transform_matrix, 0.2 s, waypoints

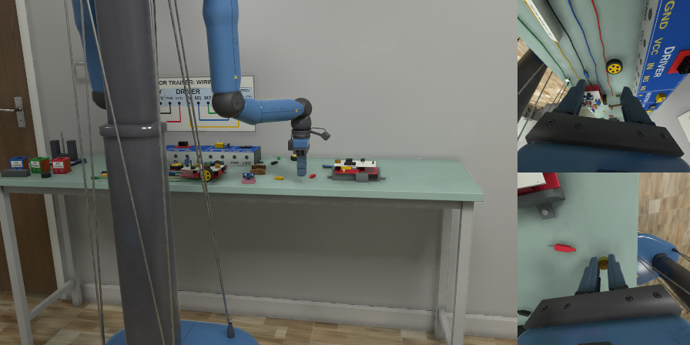R 335 -398 842, 0 0 -100, -100 -3 0, 18. L 468 223 954, -8 -45 -89, 93 -35 9, 65. Base. Camera -1344 -645 1270, 94 23 -24, 23 -97 -3
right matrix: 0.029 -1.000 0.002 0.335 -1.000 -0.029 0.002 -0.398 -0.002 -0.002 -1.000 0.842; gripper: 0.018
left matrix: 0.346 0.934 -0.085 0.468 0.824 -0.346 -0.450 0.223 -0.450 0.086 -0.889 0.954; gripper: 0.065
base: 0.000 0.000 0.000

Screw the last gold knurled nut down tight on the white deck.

right matrix: 0.099 -0.995 0.002 0.348 -0.995 -0.099 0.002 -0.433 -0.002 -0.002 -1.000 0.874; gripper: 0.013
left matrix: 0.346 0.934 -0.085 0.468 0.824 -0.346 -0.450 0.223 -0.449 0.086 -0.889 0.954
